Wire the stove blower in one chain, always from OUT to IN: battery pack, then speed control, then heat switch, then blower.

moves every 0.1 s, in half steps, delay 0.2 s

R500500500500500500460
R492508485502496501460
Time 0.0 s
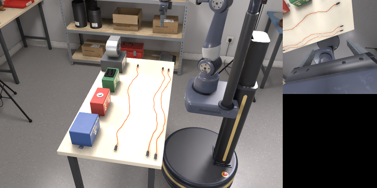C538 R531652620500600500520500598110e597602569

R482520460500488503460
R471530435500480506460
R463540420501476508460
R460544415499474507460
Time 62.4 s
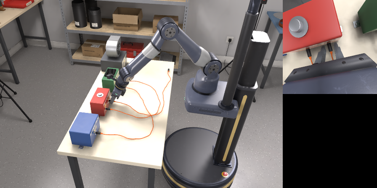C538 R452750548458590507516500599030e532633555

R539444510498506499500
R556438530498520499500
R570448550500530500500
R576470569500534500500
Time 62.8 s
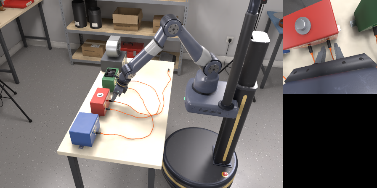C538 R457743548458590508518500598030e537628556

R578488581500534500500
R578496584500534500500
R577498583500536500500
R578498584501538498500
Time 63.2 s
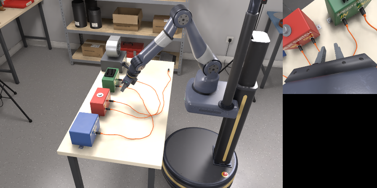C538 R473736563461590518542500591030e549618561

R578498584500536497500
R578498581498534499500
R578498581500536500500
R580496585501536498500
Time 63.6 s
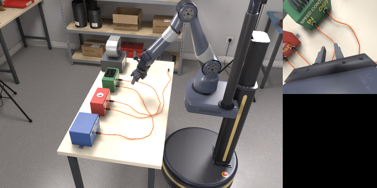C538 R489736581468591527565500576030e556613567

R578496584501536498500
R579498582501536498500
R579498582501536498500
R579498582500536500500
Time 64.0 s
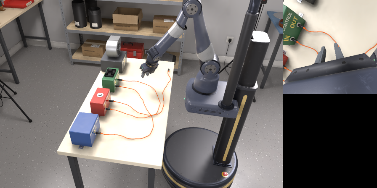C538 R506735599476591535582500557030e563610573

R579496582500536500500
R578496581501536498500
R578498581501536498500
R578502581501534498500
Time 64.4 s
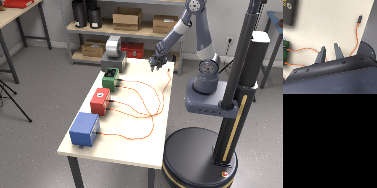C538 R523735618486591539595500532030e570608580

R576508580501534498500
R573518574501534498500
R561528564500532500500
R541542544500526500500
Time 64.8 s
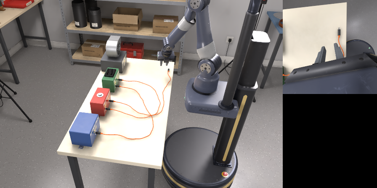C538 R540736635498591542600500506030e574608587

R524542524501518498500
R508522509501508498500
hold
hold
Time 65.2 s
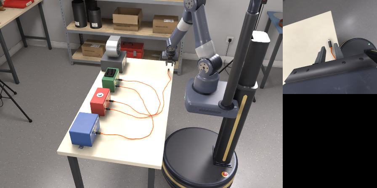C538 R550744645506591541599500486030e570613598

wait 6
R501500498
hold
hold
R499520502502502501500
R498540506500504503500
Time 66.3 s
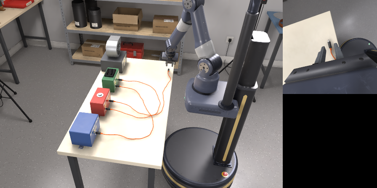C538 R550744646507591541599499485030e569613599

R496546507
R500540506500502500500
R500532503
R500522503
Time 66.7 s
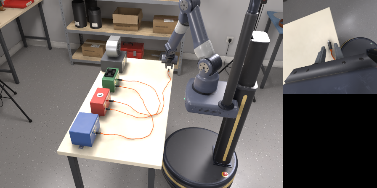C538 R549751647506591542599501483030e564618604

R502510501
hold
hold
R500500500500500500471
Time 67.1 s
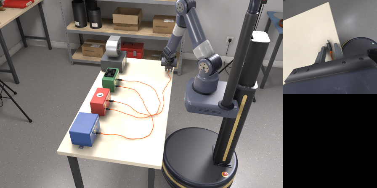C538 R549756647507591542599500483029e560621608

hold
hold
hold
hold
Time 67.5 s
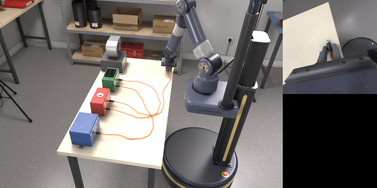C538 R550756647507591542599500483016e560621608

hold
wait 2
R499478502500498500500
R497454503500494500500
R492444503500482500500
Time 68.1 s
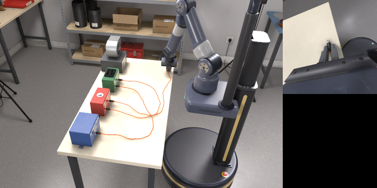C538 R549756647507591542599500483011e560621608

R482446505500472500500
R468450509500466500500
R457458513502464501500
R449472516502464501500
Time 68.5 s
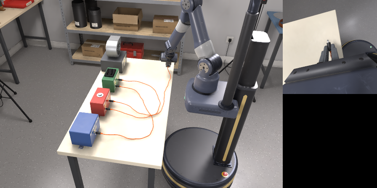C538 R547746648502591542600500495011e568614601

R445484518500464500500
R442492518501464498500
R443498517501464498500
R442500515500462500500
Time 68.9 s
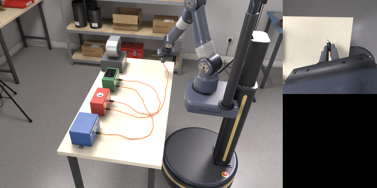C538 R536739651490591541598501522011e571612598

R442500515500464500500
R442500515502464501500
R442500515500462500500
R444500515500462500500
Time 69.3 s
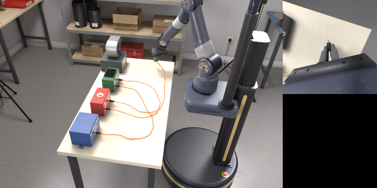C538 R523739655480591537588500548011e567615601

R443502514500464500500
R443502514500464500500
R443502514500464500500
R444502512502464501500
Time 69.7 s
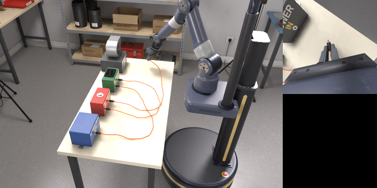C538 R510739658471591530572500570011e563618605

R443502511502464501500
R443502514500462500500
R446502514500464500500
R447502512500466500500
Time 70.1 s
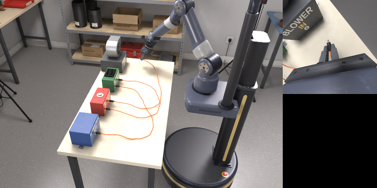C538 R497740660463591521550500587011e558623609

R450502509502468501500
R458502509502472501500
R469502508500480500500
R483500504500490500500
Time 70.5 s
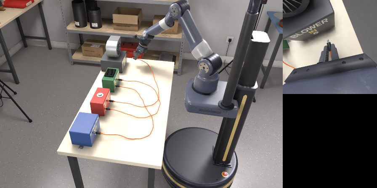C538 R485741663459591511526500597011e553630614

R497498500
hold
hold
hold
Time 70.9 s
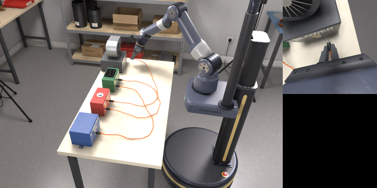C538 R480741664458591507516500599011e551633616

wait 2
R495514485500498500500
R488528471501498498500
R482534463
R478532465498500499500
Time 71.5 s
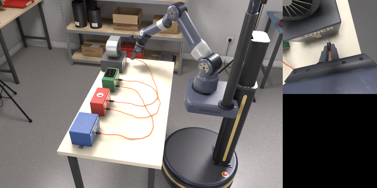C538 R480742663458591507516500599011e550633616

R476524476498500499500
R477512490
R481502497
R486498501
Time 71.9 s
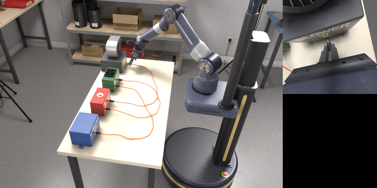C538 R475749656460591506516500599011e545636614

R487500502
R487498502
R486498501
R482498503
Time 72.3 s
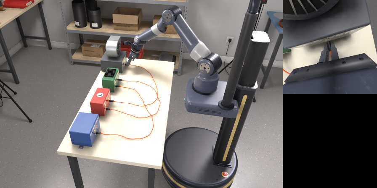C538 R472750656460591506516500599011e543638614

R482498503
R485498502
R483498504
hold
